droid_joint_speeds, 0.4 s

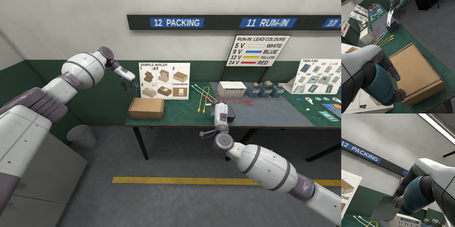R joints 39 52 -47 119 -60 -62 110, 720 -261 181, 92 -4 -38, 36 -22 91, 0, tips 22 49 152, 27 63 155, 9 55 79. L joints 96 33 -62 47 103 -89 -82, 878 281 175, -1 1 -100, 6 100 1, 13, tips 22 -34 154, 23 -81 155, 8 -54 93. Torso joints 482. Base. Head 0 46. Camera 196 0 646, 69 0 -72, 0 -100 0

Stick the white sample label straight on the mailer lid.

[0.19, -0.51, -0.17, -0.13, -0.05, -0.10, -0.41, 1.00, 0.000, 0.000, 0.000, 0.000, 0.000, 0.000, 0.000, 0.000, 0.000, -0.01, -0.01, 0.00, -0.01, 0.00, 0.00, -0.01, 0.89, 0.000, 0.000, 0.000, 0.000, 0.000, 0.000, 0.000, 0.000, 0.000, 0.003, 0.000, 0.000, 0.000, 0.00, 0.00]
